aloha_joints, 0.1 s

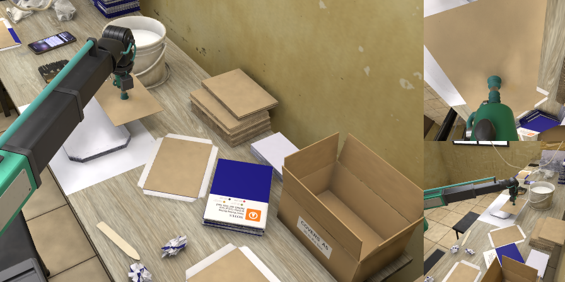R joints 49 91 179 159 0 -91 -48, 584 -620 861, 0 0 -100, -2 -100 0, 0. Torso joints 542. Camera -472 -198 1709, 61 -42 -67, -55 -84 3
[0.860, 1.585, 0.179, 0.159, 0.001, -1.583, -0.842, 0.00, 0.542]

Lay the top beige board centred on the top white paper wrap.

[0.804, 1.567, 0.165, 0.146, 0.004, -1.565, -0.786, 0.00, 0.542]
